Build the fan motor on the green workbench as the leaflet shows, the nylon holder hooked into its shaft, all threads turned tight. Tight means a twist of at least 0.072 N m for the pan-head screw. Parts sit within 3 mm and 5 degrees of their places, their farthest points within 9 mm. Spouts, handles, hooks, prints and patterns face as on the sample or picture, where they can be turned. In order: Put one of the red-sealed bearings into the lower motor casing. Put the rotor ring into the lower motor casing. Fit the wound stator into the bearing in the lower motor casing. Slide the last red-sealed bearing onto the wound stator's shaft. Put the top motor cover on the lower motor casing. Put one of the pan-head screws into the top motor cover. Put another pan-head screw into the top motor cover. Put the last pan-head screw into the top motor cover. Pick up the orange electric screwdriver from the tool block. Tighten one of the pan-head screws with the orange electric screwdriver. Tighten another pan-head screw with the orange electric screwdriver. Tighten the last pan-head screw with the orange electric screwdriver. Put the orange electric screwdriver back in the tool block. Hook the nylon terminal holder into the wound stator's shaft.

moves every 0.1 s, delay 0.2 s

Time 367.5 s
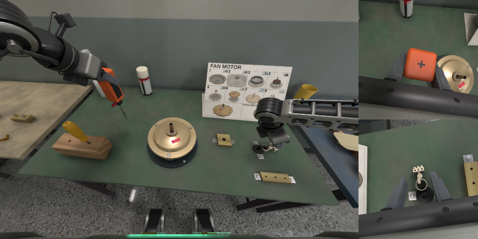C549 R598607316558581501501500400044e618534274 L440554341518578560596501471042e375524263 E500549

L447496486500495500500
L448499483501495499500
L449501480501495499500
L451505476500495500500
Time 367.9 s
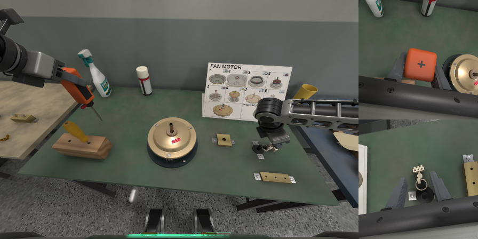C549 R598607316558581501501500400044e618534274 L419552337514578561597501477042e370527244 E500549

Re500500499 L454509475500495500500e503510459
L462515475500495500500
L473518478500496500500
L486517486
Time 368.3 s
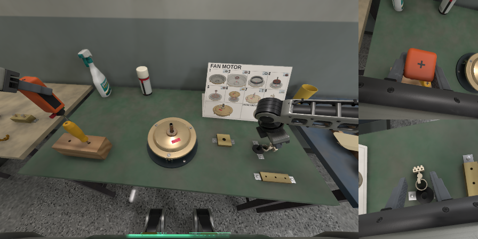C549 R598607316558581501501500400044e618534274 L397554327510577563599500485042e370531225 E500549

L495512494
L499506498
hold
hold
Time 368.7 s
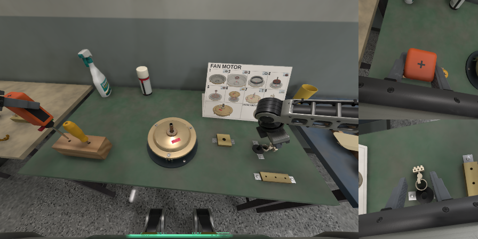C549 R598607316558581501501500400044e618534274 L387562320507577563599500489042e372533215 E500549

L500501500499500500500
L500504500
L501509500499500501500
L501514499
